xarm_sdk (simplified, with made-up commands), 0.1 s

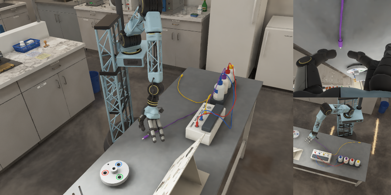R 270 -635 49, -21 -34 -92, 72 -69 8, 30, tips 0 -28 158, 30 125 157, 0 26 160, -30 124 158. Base. Camera 534 -1726 1039, -18 82 -55, 98 18 -6
arm.set_servo_cartesian([270.4, -634.5, 48.9, 174.7, 22.9, 44.0])
arm.set_gripper_position(169)
arm.move_thumb(0.0, -28.0, 157.9)
arm.move_index(30.3, 124.7, 156.7)
arm.move_middle(0.0, 25.7, 160.4)
arm.move_ring(-30.3, 123.9, 157.8)
base.move(0.0, 0.0, 0.0)

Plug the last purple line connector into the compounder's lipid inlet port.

arm.set_servo_cartesian([269.8, -634.8, 26.1, 174.9, 23.2, 45.2])
arm.set_gripper_position(170)
arm.move_thumb(0.0, -28.1, 158.2)
arm.move_middle(0.0, 25.7, 160.3)
arm.move_ring(-30.3, 123.8, 157.9)
